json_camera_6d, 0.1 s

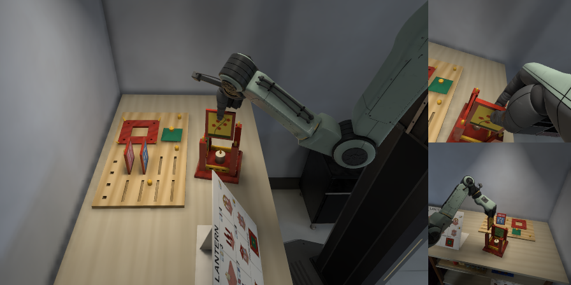R 24 -93 945, -22 68 70, 30 -64 71, 0, tips 19 44 149, 22 66 151, 8 53 78, -13 50 70. Base. Camera 846, 3 -75 -66
{"arm": {"position": [0.024, -0.093, 0.945], "rotation": [-0.927, -0.368, 0.066, 0.303, -0.638, 0.708], "gripper": 0.000, "thumb": [0.019, 0.044, 0.149], "index": [0.022, 0.066, 0.151], "middle": [0.008, 0.053, 0.078], "ring": [-0.013, 0.050, 0.070]}, "base": [0.000, 0.000, 0.000]}

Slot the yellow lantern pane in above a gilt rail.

{"arm": {"position": [0.024, -0.084, 0.953], "rotation": [-0.928, -0.367, 0.069, 0.305, -0.638, 0.707], "gripper": 0.000, "thumb": [0.020, 0.052, 0.146], "index": [0.023, 0.058, 0.148], "middle": [0.008, 0.053, 0.077], "ring": [-0.013, 0.050, 0.070]}, "base": [0.000, 0.000, 0.000]}
